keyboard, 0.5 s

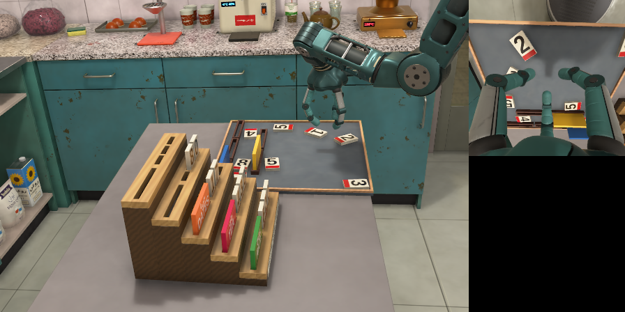R 213 548 1237, 6 100 0, -60 3 -80, 46, tips 0 -31 152, 27 16 153, -27 16 153. Base. Camera 644, -3 46 89, 100 6 0

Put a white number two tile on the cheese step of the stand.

> d80 f47 w57 i4 e26
